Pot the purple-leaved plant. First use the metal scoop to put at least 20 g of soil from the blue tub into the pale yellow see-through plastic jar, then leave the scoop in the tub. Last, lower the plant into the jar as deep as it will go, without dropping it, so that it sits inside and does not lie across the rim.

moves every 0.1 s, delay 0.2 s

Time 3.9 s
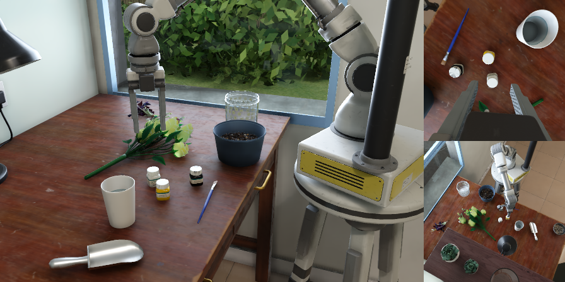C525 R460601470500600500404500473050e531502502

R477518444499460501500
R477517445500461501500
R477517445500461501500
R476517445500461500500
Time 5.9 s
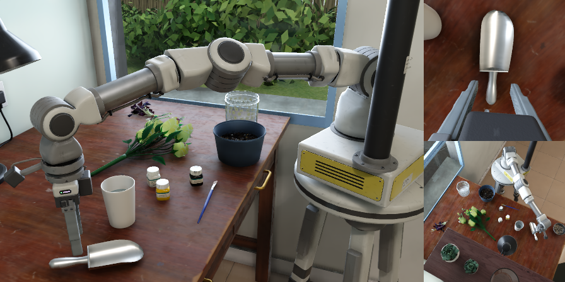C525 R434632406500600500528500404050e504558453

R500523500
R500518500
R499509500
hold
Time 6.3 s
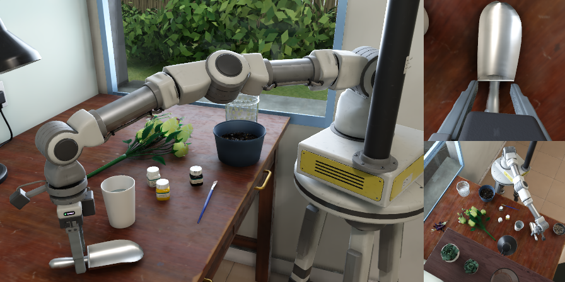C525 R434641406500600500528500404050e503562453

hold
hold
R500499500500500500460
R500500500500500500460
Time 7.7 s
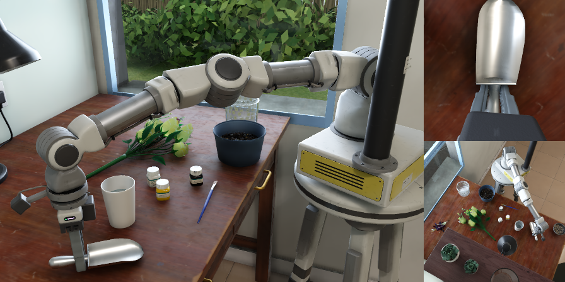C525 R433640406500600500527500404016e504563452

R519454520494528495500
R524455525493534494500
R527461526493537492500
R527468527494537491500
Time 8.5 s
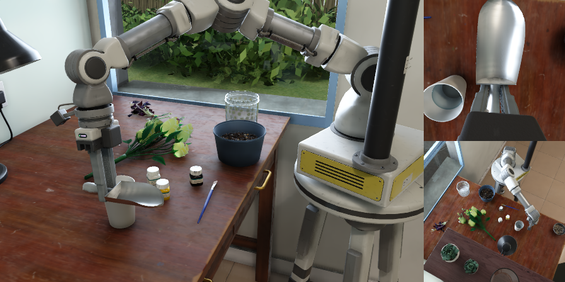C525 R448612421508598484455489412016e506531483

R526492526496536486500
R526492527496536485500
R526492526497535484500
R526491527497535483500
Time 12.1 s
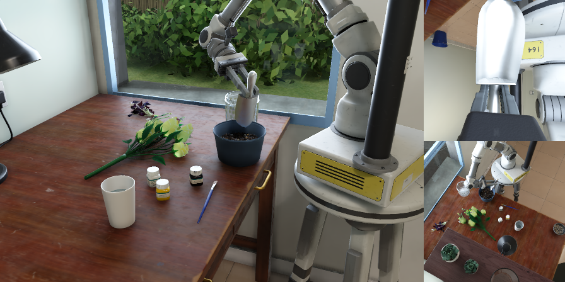C525 R523589502541537416591494541016e550501528

R498534507492500499500
R499532504
R499529504
R499526507503500501500
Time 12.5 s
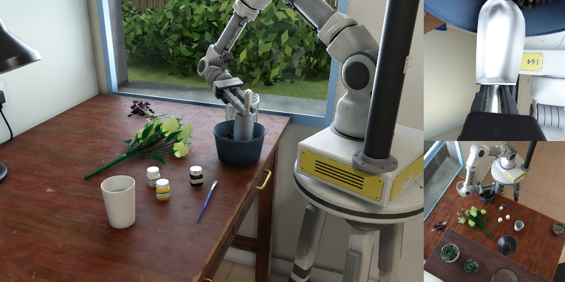C525 R522603506542523412591497542016e542518540

R497520512507500502500
R496514516511500503500
R496510513517500504500
R498511506522500505500
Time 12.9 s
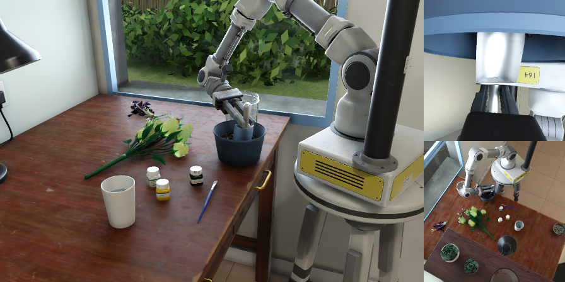C525 R522611509541527413591497542017e539524543

R500512499525500506500
R501513497526500507500
R502512495527500507500
R502513495527500507500
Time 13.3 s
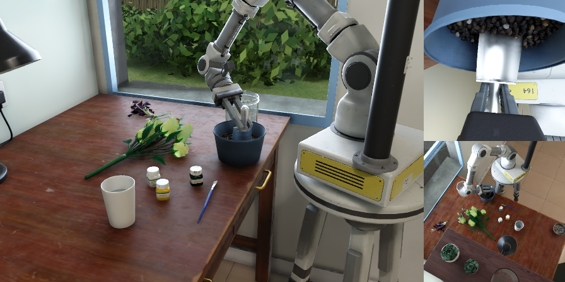C525 R521615510539551423591492541017e541515537

R502510495527500506500
R502506496527500506500
R502500495526501507500
R502495494526500507500
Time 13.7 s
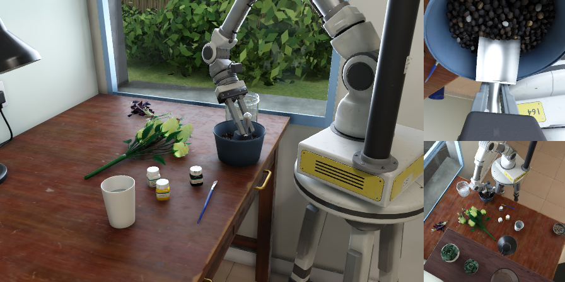C525 R522618508533576444592487537016e545501524

R501492493525500507500
R501491493525500506500
R502490493525500506500
R502490494525500506500
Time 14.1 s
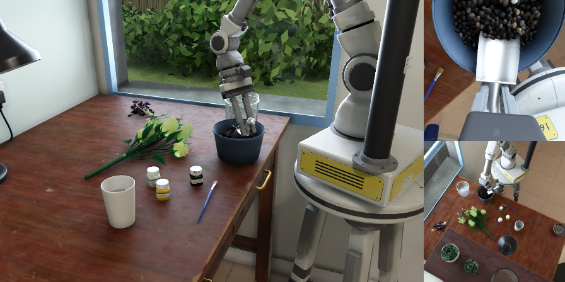C525 R522617505525593473593485532016e552489507

R501490495525500506500
R501490497524500506500
R501489498525500506500
R501488499525500506500
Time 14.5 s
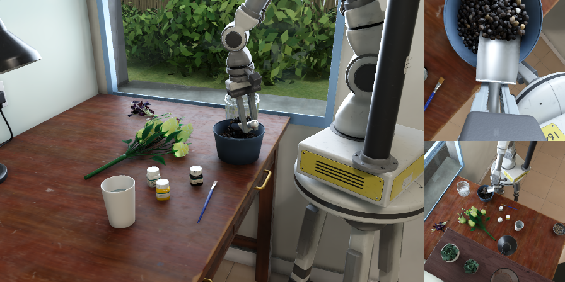C525 R523613503517599504595483527016e561482492

R500488500525500506500
R499488501523501506500
R499492501516501504500
R499496501
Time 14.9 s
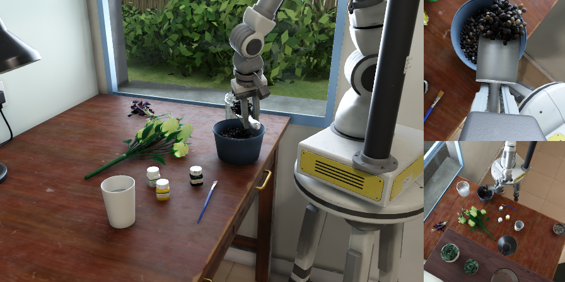C525 R523609503509593535596483522016e567480483

hold
hold
hold
hold
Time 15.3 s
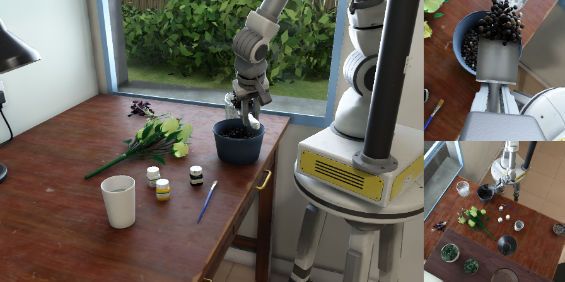C525 R523608503506590544597483520016e567480480

hold
hold
hold
hold
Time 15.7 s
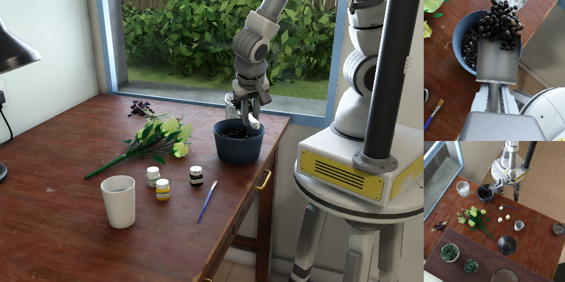C525 R523608503506590544597483520016e567480480

hold
hold
hold
hold
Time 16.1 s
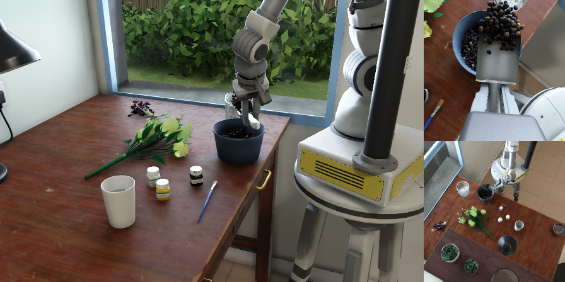C525 R523608503506590544597483520016e567480480

hold
R495499516504508502500
R491499532508516503500
R488500543511522503500
R487499544511523503500
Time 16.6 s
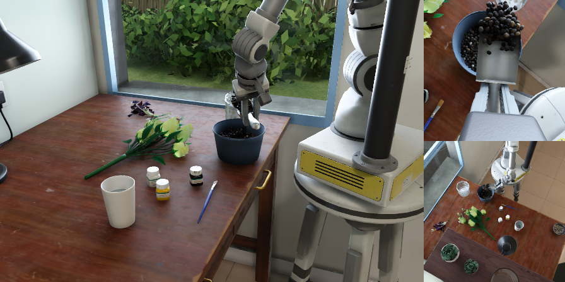C525 R523608504507589545597484517016e566480481

R487499543509523502500
R488499543507523501500
R488501543504524500500
R487501543502524500500
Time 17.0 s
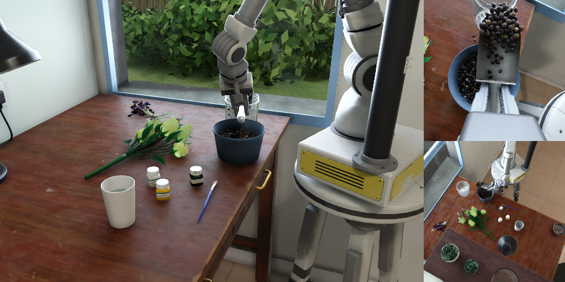C525 R518607521518583552598487486016e554484483

R487502543501524501500
R487502542500524501500e476519528
R487503542500524502500
R486504542499524502500
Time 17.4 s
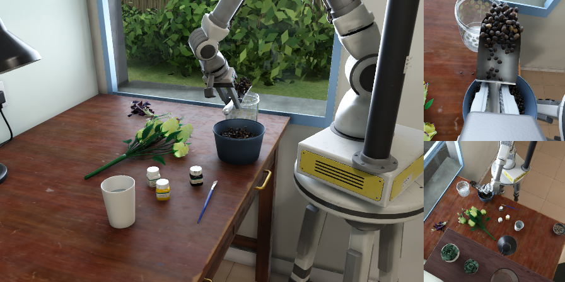C525 R513608537534582546589488456016e543490490

R486506541499523502500
R486507541499523502500
R486510541500524502500
R487511538500522502500
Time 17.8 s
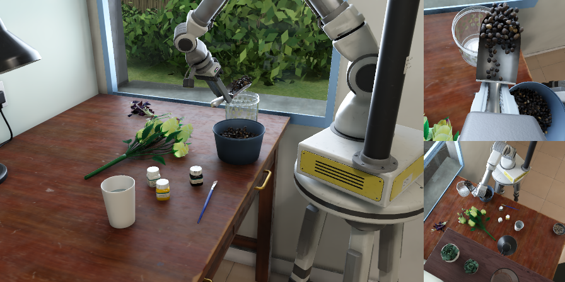C525 R507610552545583532571489430016e534499502

R491508526500515501500
hold
hold
R500500499
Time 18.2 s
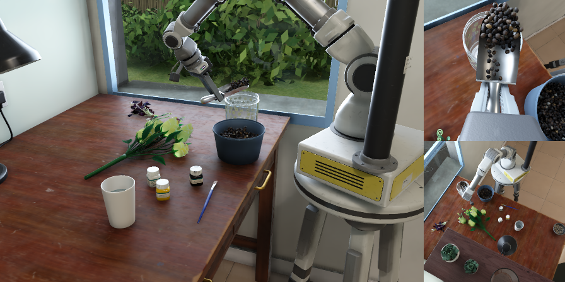C525 R503613566550585518549489413016e527510513

hold
hold
R497495502496504509500
R493491504492508518500
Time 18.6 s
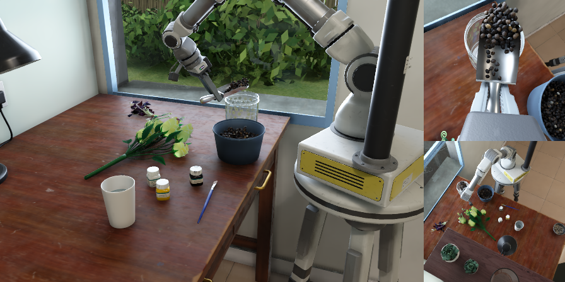C525 R502614567550585518548490413016e527511513

R492486507490511525500
R491486507489511526500
R493486507490511526500
R495486508490511526500
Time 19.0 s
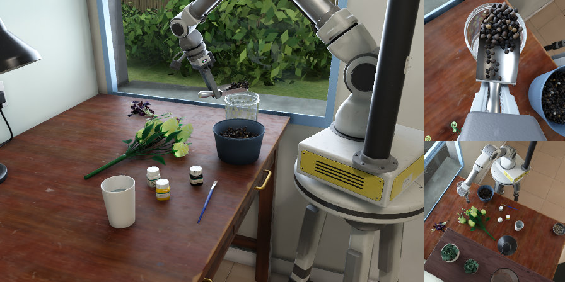C525 R500611568535594507543491410016e534506517

R498487508492511526500
R501487510493511527500
R503487510494511527500
R505487510494511527500
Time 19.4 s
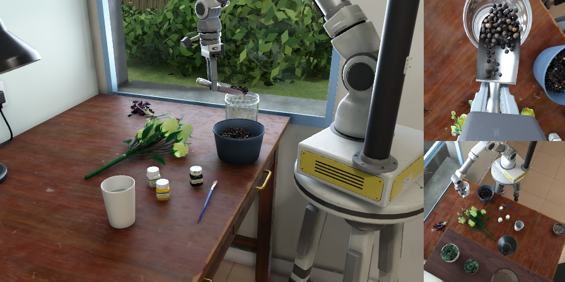C525 R498606570501600491532491406016e548499523

R507488509495511527500
R511490509497511528500e549492511
R513491508498510528500
R516492507499510528500
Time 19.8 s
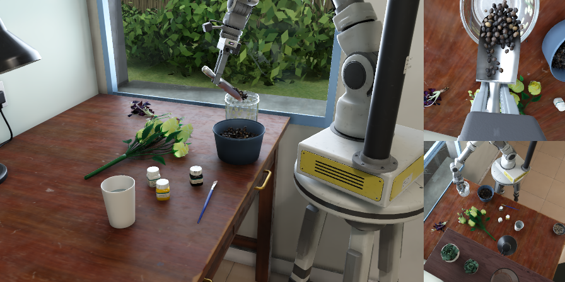C525 R500602574465592486521493403016e564494527

R517492507500510528500
R518493506500510528500
R519495504501510529500
R521496502503510529500
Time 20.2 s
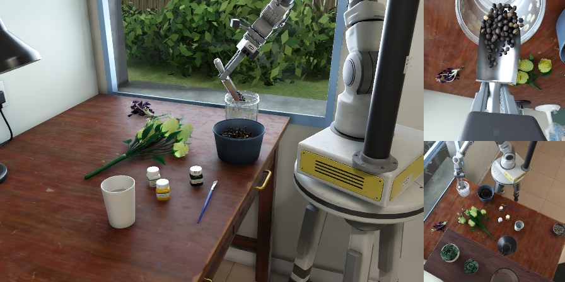C525 R505599577432573491510497401016e583493532

R523496500504510528500
R523496500505510528500
R523497499505510528500
R523498499505510526500
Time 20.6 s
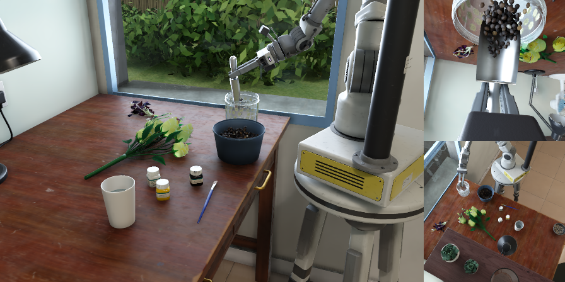C525 R513597578410543503497500400016e603500539

R516498499504506518500
hold
R501499500
hold
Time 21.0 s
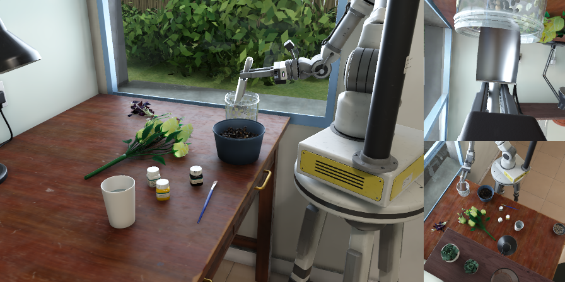C525 R521596578402512516484502401016e620514547

hold
hold
hold
hold
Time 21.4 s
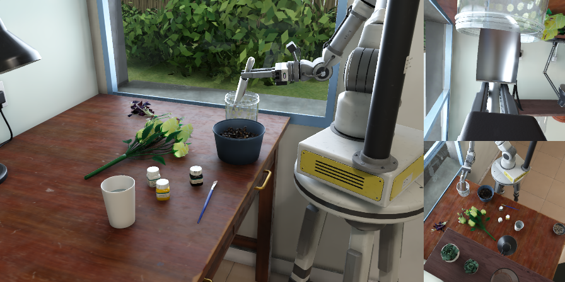C525 R521596578402510516484503401016e620515548

hold
hold
hold
hold
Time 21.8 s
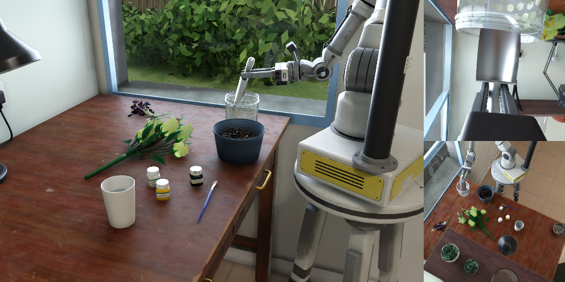C525 R521596578402510516484503401016e620515548

hold
hold
hold
hold
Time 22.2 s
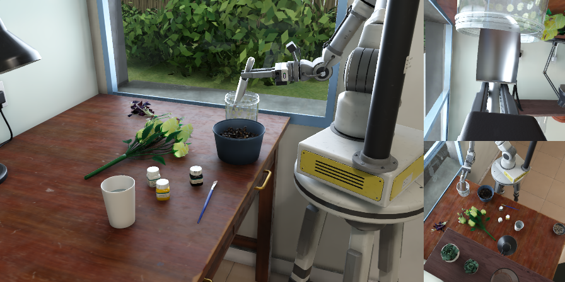C525 R521596578402510516484503401016e620515548

hold
hold
hold
R493486502497500491500
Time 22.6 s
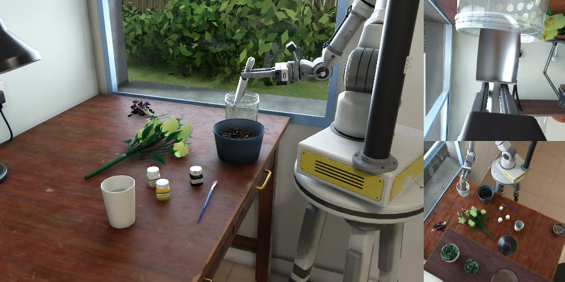C525 R521596578402510516484503401016e620515548

R486473504495500482500
R480463503494500475500
R481466500494500475500
R482476483496497477500
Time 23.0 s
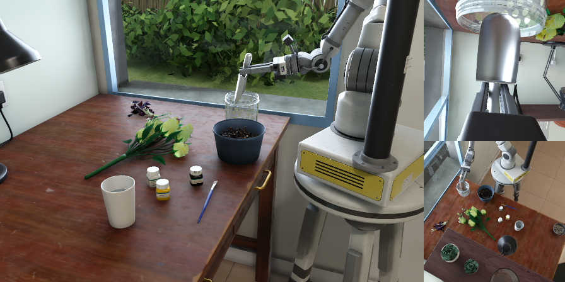C525 R519591578403521515485501401016e614505541

R482488464498493480500
R483499449500489482500
R483504442501487484500
R484509440500486485500
